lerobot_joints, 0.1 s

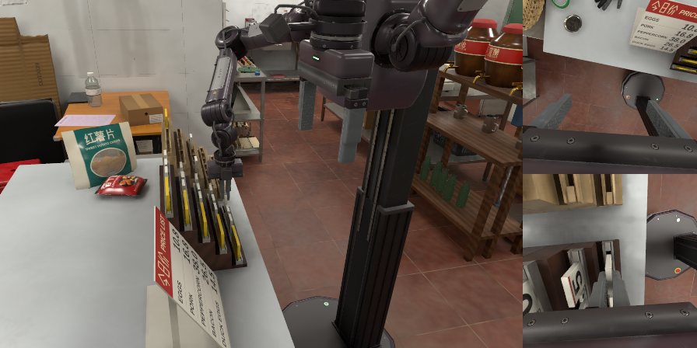R joints 69 42 -115 98 -53 -20 59, 380 -191 88, 0 0 -100, -99 11 0, 7. L joints -3 138 0 101 -74 46 109, 405 453 547, 0 0 -100, 0 -100 0, 110. Torso joints 937. Base. Camera 664 895 743, -31 -83 -46, -94 34 3
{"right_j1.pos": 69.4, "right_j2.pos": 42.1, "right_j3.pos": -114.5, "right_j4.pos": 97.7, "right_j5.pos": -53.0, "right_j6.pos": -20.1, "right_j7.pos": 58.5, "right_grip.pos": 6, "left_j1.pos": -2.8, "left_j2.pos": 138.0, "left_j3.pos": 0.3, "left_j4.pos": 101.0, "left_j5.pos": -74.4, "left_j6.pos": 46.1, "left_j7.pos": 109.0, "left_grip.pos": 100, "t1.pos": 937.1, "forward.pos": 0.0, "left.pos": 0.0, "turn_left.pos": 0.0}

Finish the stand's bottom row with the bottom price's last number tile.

{"right_j1.pos": 69.1, "right_j2.pos": 42.0, "right_j3.pos": -114.6, "right_j4.pos": 97.1, "right_j5.pos": -52.6, "right_j6.pos": -20.0, "right_j7.pos": 58.1, "right_grip.pos": 0, "left_j1.pos": -2.8, "left_j2.pos": 138.0, "left_j3.pos": 0.3, "left_j4.pos": 101.0, "left_j5.pos": -74.4, "left_j6.pos": 46.1, "left_j7.pos": 109.0, "left_grip.pos": 100, "t1.pos": 937.1, "forward.pos": 0.1, "left.pos": 0.1, "turn_left.pos": 0.0}
